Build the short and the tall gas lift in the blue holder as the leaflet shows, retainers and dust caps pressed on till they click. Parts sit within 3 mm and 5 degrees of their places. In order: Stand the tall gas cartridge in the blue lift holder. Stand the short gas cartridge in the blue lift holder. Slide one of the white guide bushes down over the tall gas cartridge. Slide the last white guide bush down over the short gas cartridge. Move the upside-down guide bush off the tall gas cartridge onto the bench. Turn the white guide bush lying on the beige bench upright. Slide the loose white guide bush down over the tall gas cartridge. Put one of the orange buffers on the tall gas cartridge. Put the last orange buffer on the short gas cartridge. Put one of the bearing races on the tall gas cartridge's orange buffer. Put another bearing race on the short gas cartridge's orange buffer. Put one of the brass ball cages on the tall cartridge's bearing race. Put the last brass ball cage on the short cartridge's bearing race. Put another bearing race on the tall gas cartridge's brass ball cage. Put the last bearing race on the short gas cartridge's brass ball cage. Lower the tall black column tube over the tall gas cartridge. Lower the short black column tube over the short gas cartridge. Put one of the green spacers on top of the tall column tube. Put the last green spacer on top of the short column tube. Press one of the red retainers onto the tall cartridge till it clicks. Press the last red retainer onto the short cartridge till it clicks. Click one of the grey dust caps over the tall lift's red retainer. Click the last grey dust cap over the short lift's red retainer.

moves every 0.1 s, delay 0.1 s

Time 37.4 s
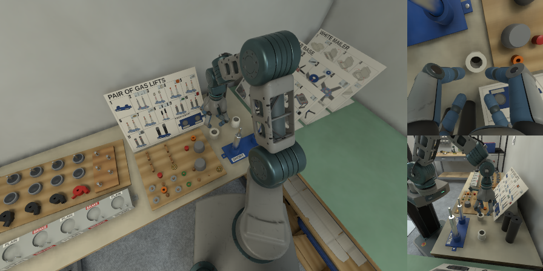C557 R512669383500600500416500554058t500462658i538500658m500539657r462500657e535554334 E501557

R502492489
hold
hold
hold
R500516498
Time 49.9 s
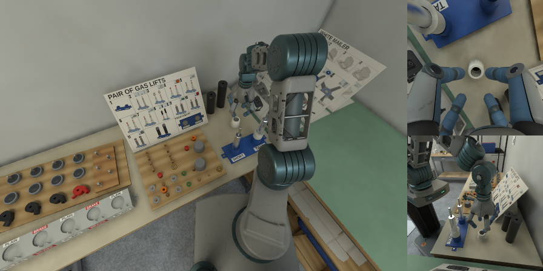C557 R542670398501600499426501567057t500462657i538500658m500538658r462500658e549560343 E501557

hold
hold
hold
hold
R500512499
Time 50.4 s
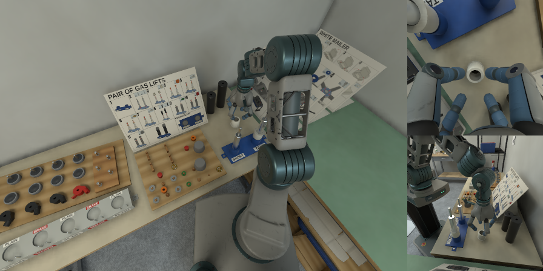C557 R542672398500600500426500567057t500462657i538500658m500538658r462500658e549560344 E501557

R500524498
R500529499500501501500
R500527500
R500522500
R500516500
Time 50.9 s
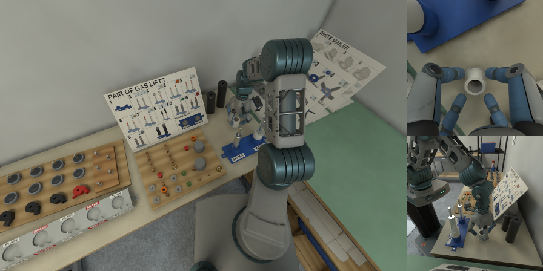C557 R542684398500600500426500568057t500462657i538500658m500538658r462500658e548565349 E501557

R500508500
hold
hold
Rt500504501i495500500m500495500r506500500
hold
Rt500505500i495500500m500495500
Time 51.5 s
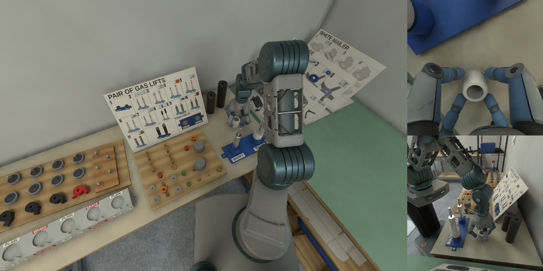C557 R542688398500600500426500568054t500464658i536500658m500536658r464500658e548568351 E501557

Rt500506500i495500500m500495500r506500500
Rt500506500i495500500m500495500r506500500
Rt500505500i495500500m500495500
Ri495500500m500495500r501500500
Rt500503498i496500498m500496498r505500498
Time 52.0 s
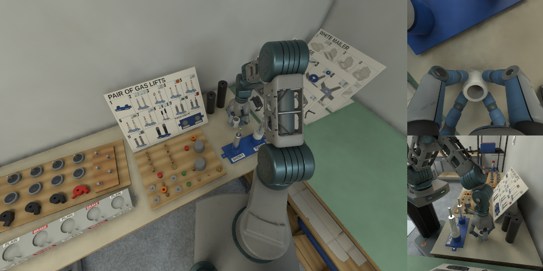C557 R542687398500600500426500568041t500470658i530500658m500530658r470500658e548568351 E501557

Rt500506497i492500496m500492496r510500496
Rt500504498i494500497m500494497r507500497
hold
Rt500504499r507500498
Rt500505499i493500498m500493498
Ri492500497r508500497
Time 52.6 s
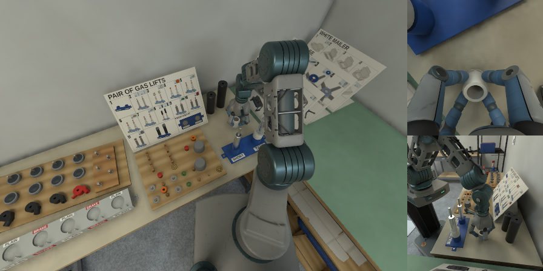C557 R542688398500600500426500568040t500471657i530500657m500530657r471500658e548568351 E501557

Rt500505498
Rm500492497
R500492500
R500479499
R499465494
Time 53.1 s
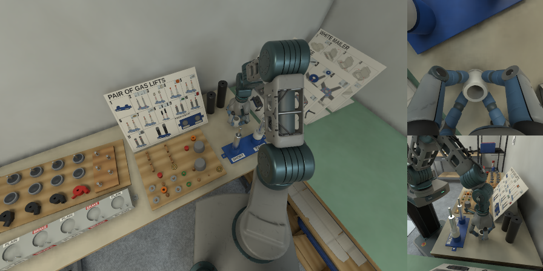C557 R542685398499600500426499568039t500471657i530500657m500529657r471500657e548567350 E501557

R498456487
R498452481
R497452476
R496453472
R496455469e509481455
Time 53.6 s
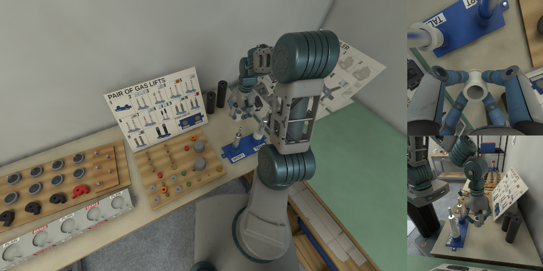C557 R541662389499600501426499568039t500471657i530500657m500529657r471500657e550554334 E501557

R496456468
R497457467
R495458466
R494460464
R495464461
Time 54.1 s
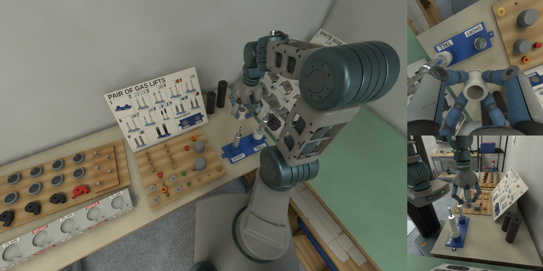C557 R538636370500600501427499568039t500471657i530500657m500529657r471500657e556545304 E501557

R495469458
R495484464
R497506477
R498515490
R499509497
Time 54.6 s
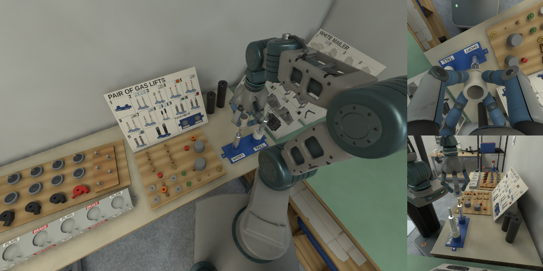C557 R537631355500600501426499568039t500471657i530500657m500529657r471500657e560546289 E501557

R500502499
hold
hold
R500513501501499501500
R500527501502499501500
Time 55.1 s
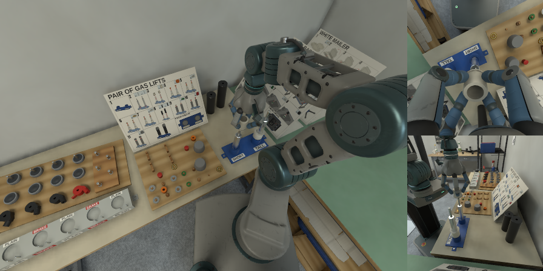C557 R536633355499600500426499568039t500471657i530500657m500529657r471500657e560546290 E501557

R500534501
R500533500
R500525500
R500517499e501499510
R500517500e503499512
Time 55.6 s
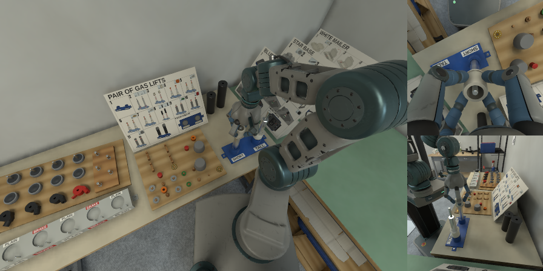C557 R536649355499600502426498567039t500471657i530500657m500529657r471500657e558545296 E501557

R501521500e502499516
R501521501500499504500e505500516
R501519500500499510500e510501513
R503515500500500515500e516502511
R503512500499500518500e521503512
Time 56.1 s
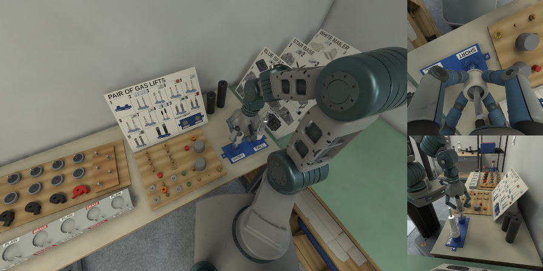C557 R537660355487599501426490567039t500471657i530500657m500529657r472500657e562546305 E501557

R502511500499500519500e524506514
R502511500500500519500e525509517
R502511500500499519500e526512520
R502512500499499519500
R502517500499500515500
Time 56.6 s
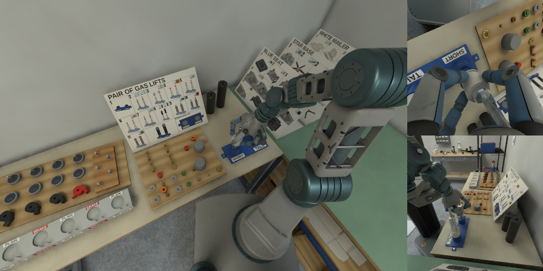C557 R537665355459591499432470566040t500471657i531500658m500530658r472500657e571549312 E501557

R500522501500500510500
R499524500
R498522500
R498514500
hold
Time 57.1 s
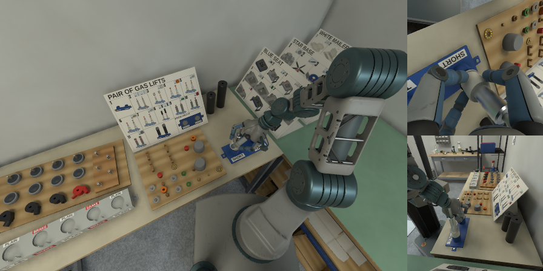C557 R538675355449586499435463567041t500471657i531500658m500531658r472500657e578556324 E501557

R498502500
hold
hold
R500500500500500500500
Rt500504500m501489496r506501499
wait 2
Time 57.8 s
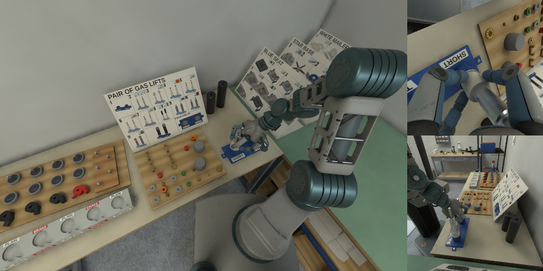C557 R538675355450586499435463567041t500471657i531500658m500531658r471500657e578556324 E501557

R500500500500500500500
Rm501490496r507501498
Rm501490496r507501498
Rm501490496r507501498
R500500500500500500500m501490496r507501498
Rm502490496r506501498
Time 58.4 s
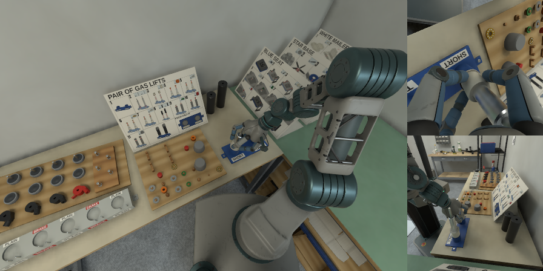C557 R538675355450587499435464567041t500471658i531500658m500531658r471500657e578556324 E501557

Ri490501496m502490495r506501498
Ri490501496m502490495r506501498
Rt500504499i492501497m501492497r505501499
Rt500501499i497500499m500497499r502500499
Rt500499500i501500500m500501500r499500500
Rt500497500i503500500m500503500r497500500
Rt500495500i505500500m500505500r495500500
Rt500489500i509500500m500509500r489500500
Rt500492500i507500500m500506500r492500500
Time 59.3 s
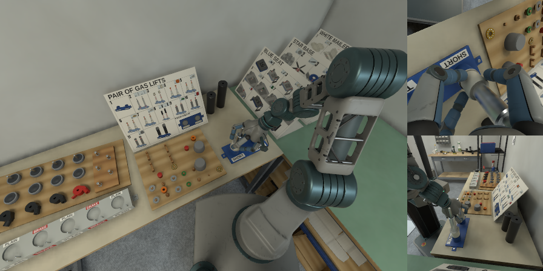C557 R538675355450587499435464567050t500466658i535500658m500535658r468500657e578556324 E501557

Rt500496500i503500500
hold
hold
R498485500500500502500t500498500i501500500m500502500r498500500
R496469500
R498455500500500501500r498500500
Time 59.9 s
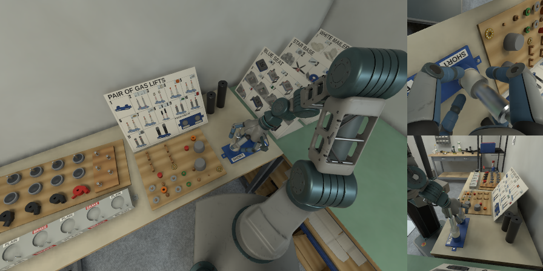C557 R538670355449586499436462567062t500459658i540500658m500541658r460500658e578553319 E501557

R499449500
R501446501
R503446502
R510448505500500501500
R517452509499501502500
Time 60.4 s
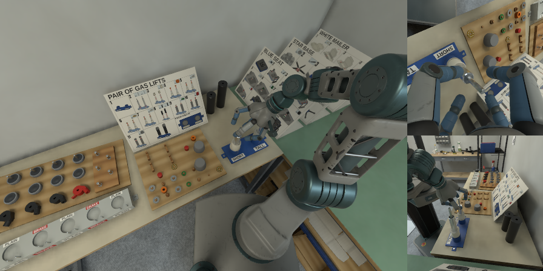C557 R538646356449586500436462567065t500458658i541500658m500542658r459500658e576547303 E501557

R527457514499502502500
R534463518499503502500
R540470520499503502500
R543479521498503502500
R540497520498503502500
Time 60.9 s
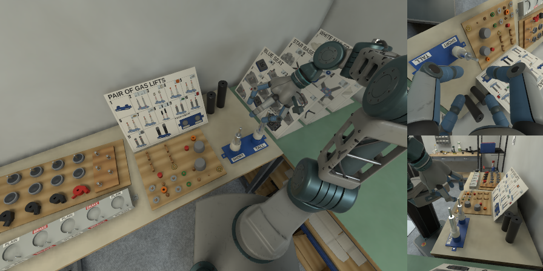C557 R555623364447585502440461570065t500458658i541500658m500542658r459500658e583548305 E501557

R533515518499503501500
R520528511500502501500
R508535504
R501538501
R500539500
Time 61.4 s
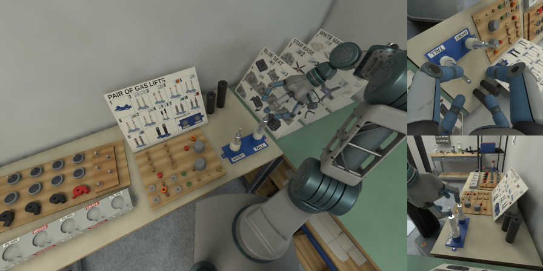C557 R566632370445583502444461573065t500458658i541500658m500542658r459500658e589552312 E501557

R500538500
R500538500
R500538500e507510510
R500537500
R501535500
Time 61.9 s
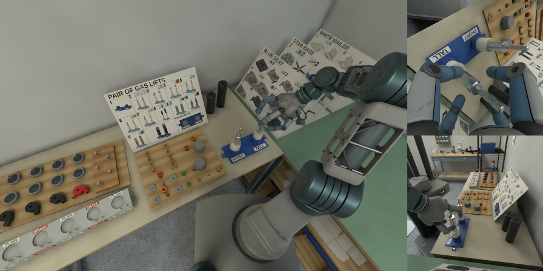C557 R566653370445583502444461573065t500458658i541500658m500542658r459500658e593556317 E501557

R500534500
R499528500
R500521499
R500517500
R500517500
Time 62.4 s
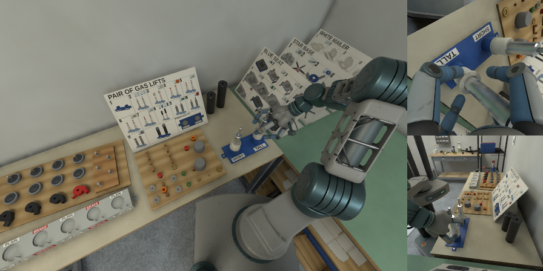C557 R566669370445583502444461573065t500458658i541500658m500542658r459500658e595563324 E501557

R500517500
R500516500
R500509500
hold
R500500500
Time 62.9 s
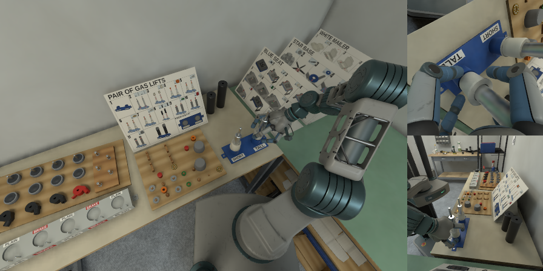C557 R566677370445584502444461573065t500458658i541500658m500542658r459500658e597567328 E501557

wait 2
Rt500506500i493500500m500494500r505500500
hold
Rt500506500m500494500r505500500
Rt500506500i493500500m500494500r505500500
Rt500506500i493500500m500494500r505500500
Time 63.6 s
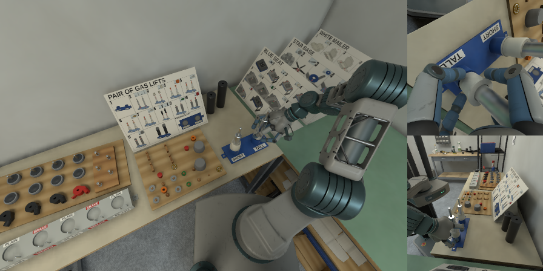C557 R566677370445584502444461573054t500464658i536500658m500537658r463500657e597567328 E501557

Rt500501500i498500499m500494500r505500500
Rm500499499r505500500
Rt500503499i494500498m500496498r502500499
Rt500507498i488500497m500492497r505500498
Rt500509497i485500495m500489496r508500496
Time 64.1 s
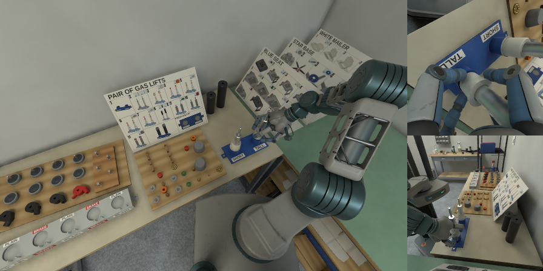C557 R566677370445584502444461573048t500466658i534500658m500533658r468500658e597567328 E501557

Ri487500496r509500497
Rm500490497
Ri489500496
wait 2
R500493500
R500487500
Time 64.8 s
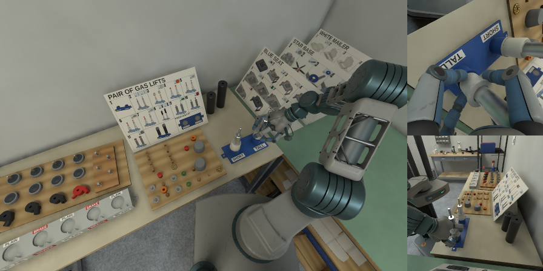C557 R566677370445584502443461573044t500468657i531500658m500531657r468500657e597567328 E501557

R500485500
R500486500
R500491500
hold
hold
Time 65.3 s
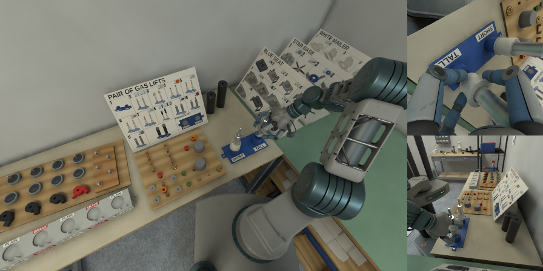C557 R566671370446584502443461573044t500468657i531500658m500531657r468500657e595563325 E501557

hold
R500485500i490499497r509499497
R500470500
R499462500
R499462500
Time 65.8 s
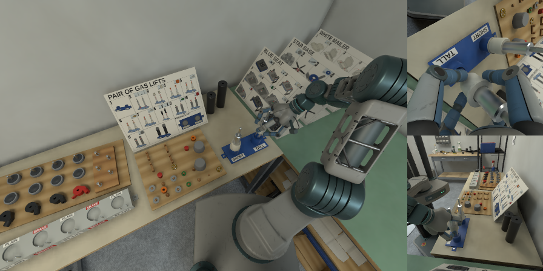C557 R566660370446584502443461573044t500468657i531500658m500531657r468500657e593558320 E501557

R500462501i489499497r509499497
R501461500i489499497r509499497
R500460500i489499497r509499497
R500460500i490499497r509499497
R500459500i491498497r510499497
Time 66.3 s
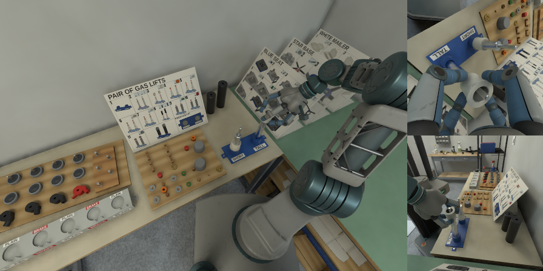C557 R566642370446584503444461573044t500468657i530500658m500531657r468500657e590553313 E501557

R499456501500500500500i491498497r510498497
R496452503500499495500i491498497r509498497
R491454506499499490500i491498496r509498496
R478475515499498485500i491498496m499492497r509498496e476496504
R466502523500498482500i491498497r509498497e470496503
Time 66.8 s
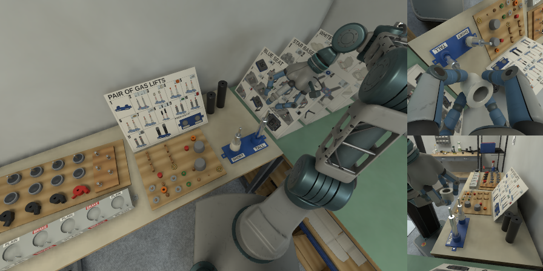C557 R563618373458591502438470572044t500468657i530500658m500531657r468500657e582549311 E501557

R463522524500498482500i491498497m499492497r509498497e468496502
R467531521500498481500i491498497r510498497
R472536519501498480500i491498497m499492498r510498497
R474538517501498479500i491498497m499492498r510498497
R476539515501498479500i491498497m499492498r510498497
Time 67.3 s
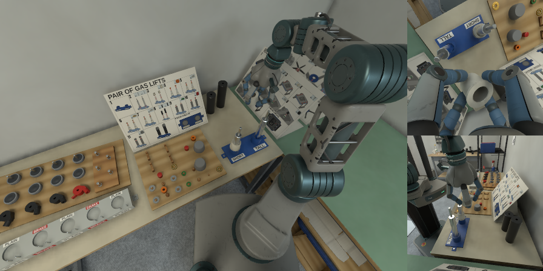C557 R548632383487599501429490570044t500468657i530500658m500531657r468500657e569548314 E501557

R478541514502498479500i491498497m499492497r510498497
R480543512502498479500i491498497m499492497r510498496
R481545511501498478500i491498497m499492497r510498496
R483548510501498478500i491498497m499493497r510498496
R485551509501498479500i491498497m499493498r510498497
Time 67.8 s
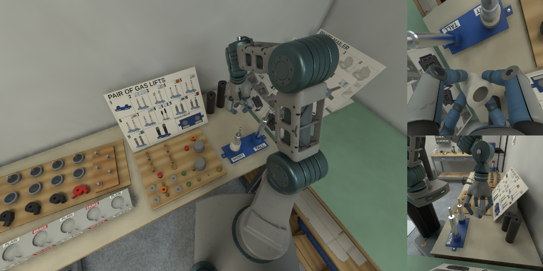C557 R538657391526597502428518567043t500468657i530500658m500531657r468500657e542557333 E501557

R488552506501498480500i491498497m499493498r509498497
R491551504501498481500i491498497m499493498r509498497
R495542502502498485500i491498497m499492497r510498496
R499529501501498490500i491498497m499492497r510498496
R501514500i491498497m499493497r510498496
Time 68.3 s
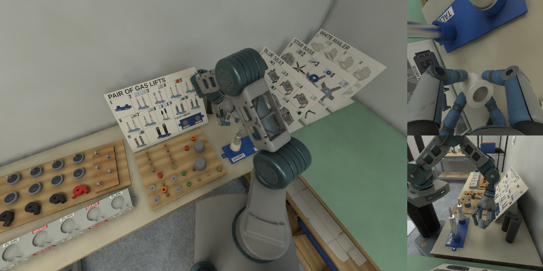C557 R534679393551586504434537566043t500468657i530500658m500531657r468500657e519574346 E501557

Ri491498497m499493498r510498497
Ri491498497m499493498r510498497
Ri491497497m499493498r510498497
Ri491497497m499493498r510498496
R500504500501500498500i492497497m499493498r510497496
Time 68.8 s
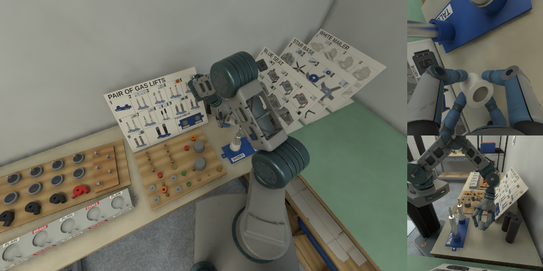C557 R534680393552585504434537566044t500468657i530500658m500531657r468500657e518574346 E501557

R500510499501500495500i492497497m499493498r510497496
R499514499501500493500i492497498m499493498r510497497
R500514499501500492500i492497498m499493498r510497497
R500512498500500494500i492497498m499493498r510497497
R500511499i491497497m499493498r510497496
